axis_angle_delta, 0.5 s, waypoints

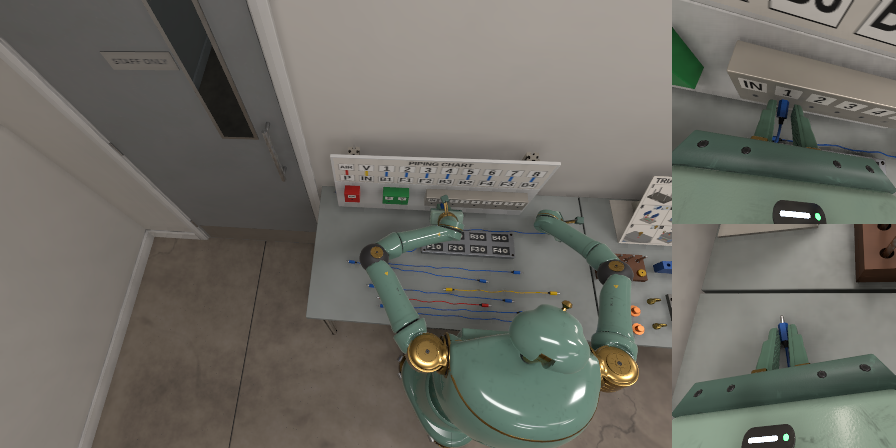R 623 -361 16, 18 -67 -72, -97 -26 0, 13. L 628 150 159, 74 0 -68, -1 -100 0, 22. Base. Camera -49 387 1520, 39 11 -91, 9 -99 -8

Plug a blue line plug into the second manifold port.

right position: -2.7 2.2 7.6; rotation: 0.78 0.44 -0.44 0.1; gripper: 0.0
left position: -4.7 -1.3 1.8; rotation: -0.05 0.10 0.99 11.5
base: 0.0 0.0 0.0
